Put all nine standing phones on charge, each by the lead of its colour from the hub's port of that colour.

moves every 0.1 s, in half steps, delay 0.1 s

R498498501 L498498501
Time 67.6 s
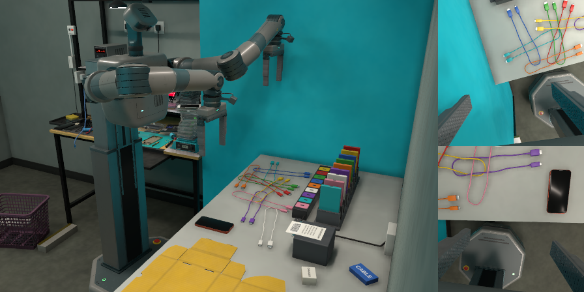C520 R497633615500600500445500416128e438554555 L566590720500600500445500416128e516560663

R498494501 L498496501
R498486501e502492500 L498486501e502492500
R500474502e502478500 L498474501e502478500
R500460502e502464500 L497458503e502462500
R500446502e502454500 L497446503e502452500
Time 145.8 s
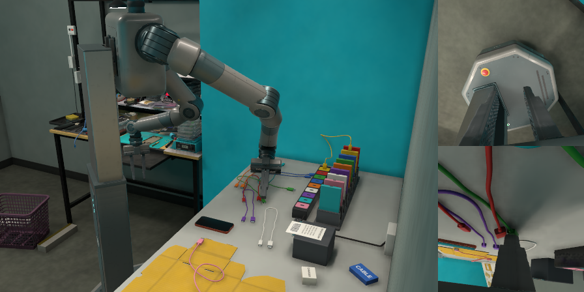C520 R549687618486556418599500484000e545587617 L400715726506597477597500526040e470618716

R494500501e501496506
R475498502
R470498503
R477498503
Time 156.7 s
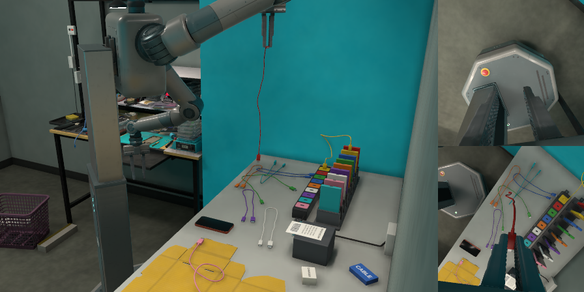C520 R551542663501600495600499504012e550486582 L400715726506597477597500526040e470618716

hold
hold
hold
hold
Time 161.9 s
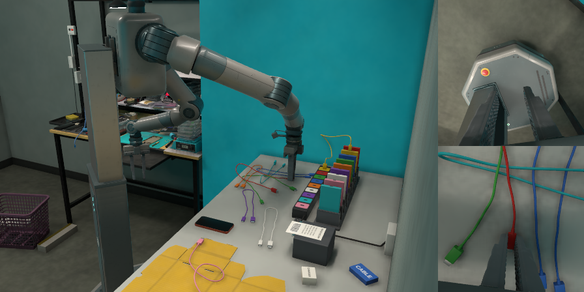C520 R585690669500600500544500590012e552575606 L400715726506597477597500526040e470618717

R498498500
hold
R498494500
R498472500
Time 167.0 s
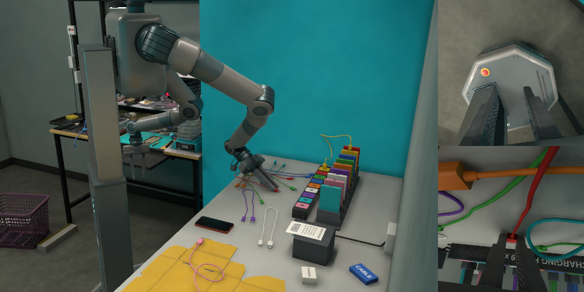C520 R564688641565556449562500579016e542587624 L400715726506597477597500526040e470618717

R500390510514520518500
R504392519528536529500
R507408532540548538500e554408422
R512428544552556541500e543422416
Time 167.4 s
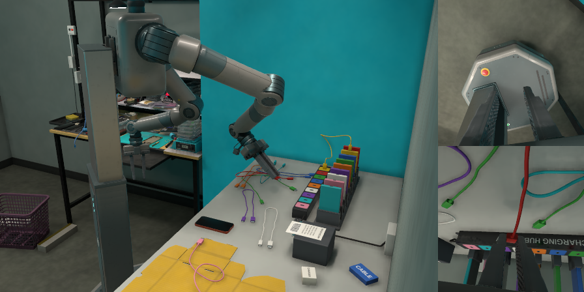C520 R564672643555565448569500572016e551574617 L400715726506597477597500526040e470618717

R518440556558558541500
R533448568561562535500
R551456580563562527500
R570466593565564522500
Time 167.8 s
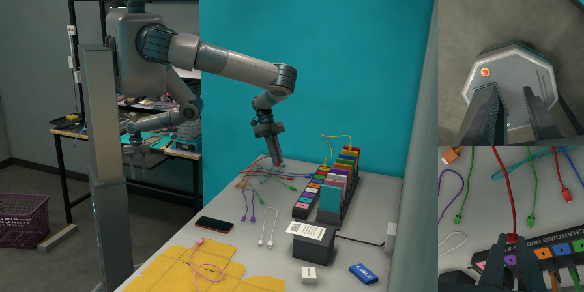C520 R567662652521589460589500545016e557563603 L400715726506597477597500526040e470618717

R581478600564564515500
R578492595568564508500
R565504581569564502500e488534438
R549512563571562494500e481544415
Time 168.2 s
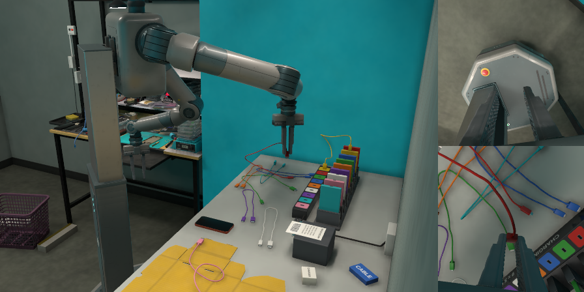C520 R580657668500600491600500509016e557563596 L400715726506597477597500526040e470618717

R537518550573560489500e471554398
R539530536574558483500
R548540522571554478500
R573556495554540482500
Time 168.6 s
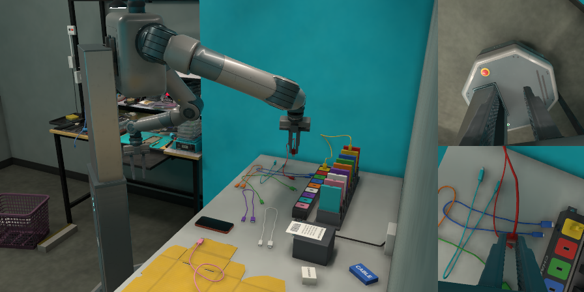C520 R588660677509595531596499473016e553571580 L400715726506597477597500526040e470618717

R598564468534524488500
R617558450
R619542442
R600524450
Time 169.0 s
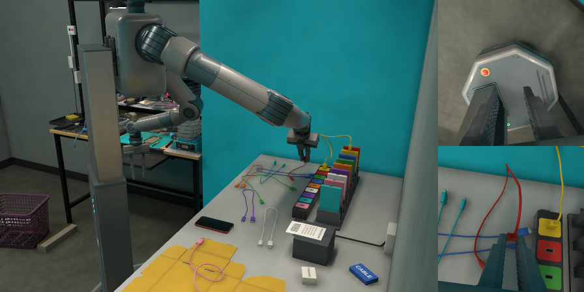C520 R603670674523583550590501456016e547581573 L400715726506597477597500526040e470618717

R575510460
R542502477
R517500490
hold
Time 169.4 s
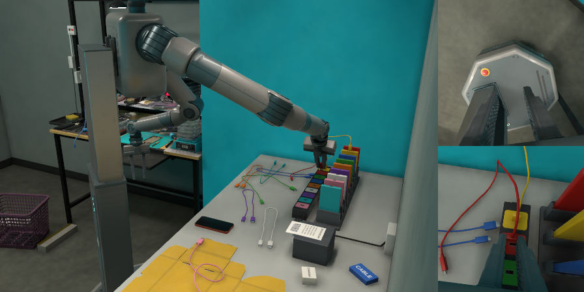C520 R618673667524583550590501456016e548582577 L400715726506597477597500526040e470618717

hold
hold
hold
hold
hold
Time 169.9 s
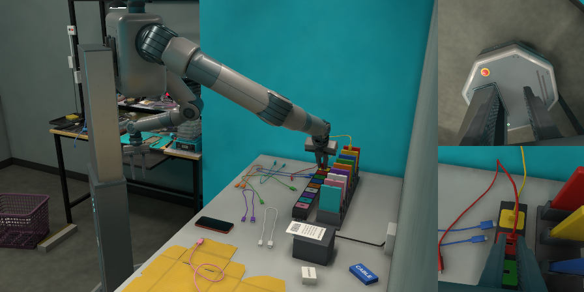C520 R619673667524583550590500456016e548582577 L400715726506597477597500526040e470618717

hold
hold
hold
R496496501
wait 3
R495502497
R494506492498500500500
R494508492
R495508497
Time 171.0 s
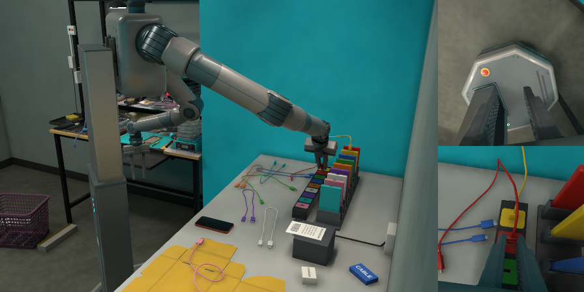C520 R618674666524583550590500456016e548582577 L400715726506597477597500526040e470618717

R498506501
R499506506
R500504508
R500504508
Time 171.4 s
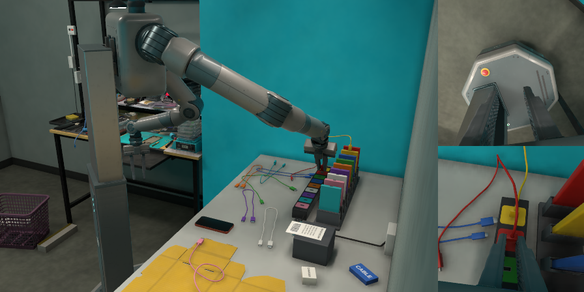C520 R618675666524584549590500456016e547583578 L400715726506597477597500526040e470618717

R499502506
R499502504
R497502503
R497504503500500500500
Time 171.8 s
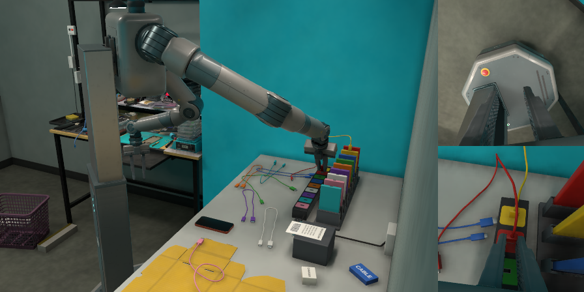C520 R619676666524584549590500456016e547583579 L400715726506597477597500526040e470618717

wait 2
R497506503
R498510501
R498514500
R496518499
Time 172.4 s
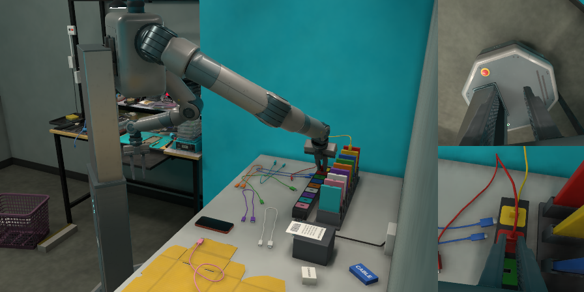C520 R619677666524584549590500456016e547584579 L400715726506597477597500526040e470618717

R496518499
R496520499
R494520499
hold
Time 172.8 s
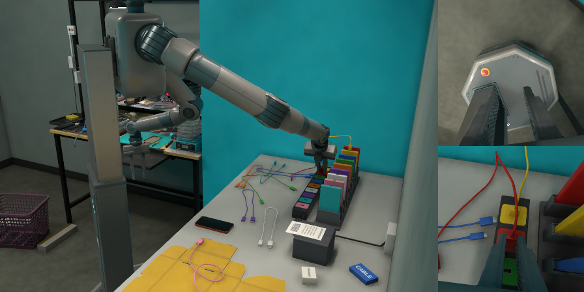C520 R619678666524583550590500456016e547585580 L400715726506597477597500526040e470618717

hold
R496516499
hold
hold
hold
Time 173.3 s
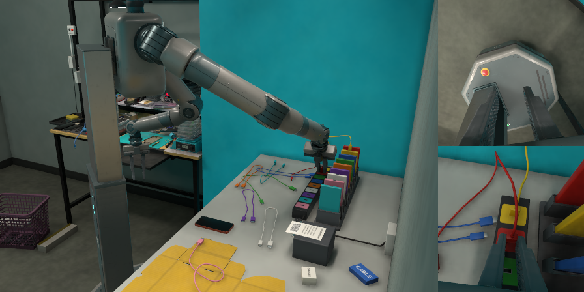C520 R619678666525583550590500456016e546585580 L400715726506597477597500526040e470618717

R494506499
R494498499
R494496499
hold
hold
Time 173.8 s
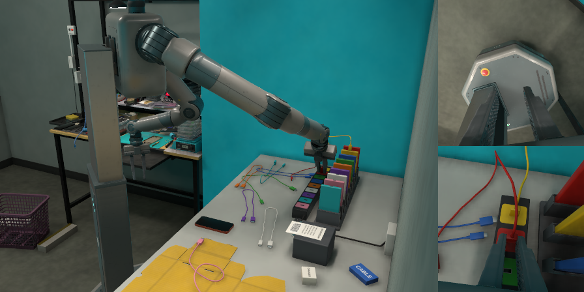C520 R619678666524583549590500456016e547585579 L400715726506597477597500526040e470618717

hold
hold
R494496499500500500510
R494496499500500500508
hold
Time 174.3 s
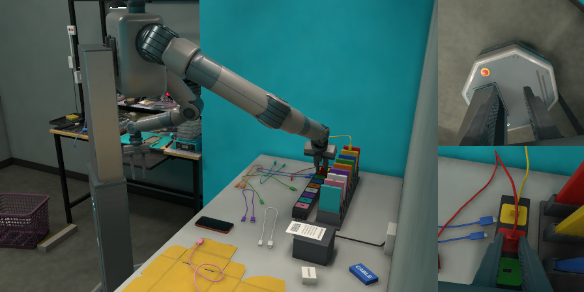C520 R618678666524583549590500456026e547585579 L400715726506597477597500526040e470618717

hold
R498494500
R492476490
R484450473498500501500
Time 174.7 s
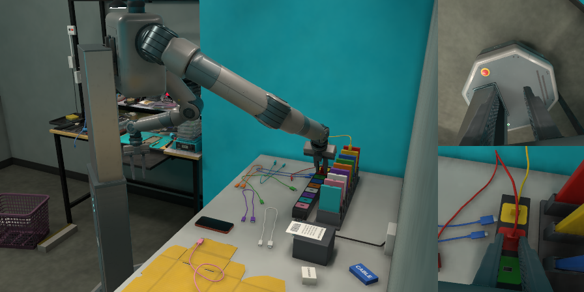C520 R618678666524584549590500456024e547585579 L400715726506597477597500526040e470618717

R470416454495498503500
R454394444488494505500
R427394452468486515500e526412453
R403406468445476524500
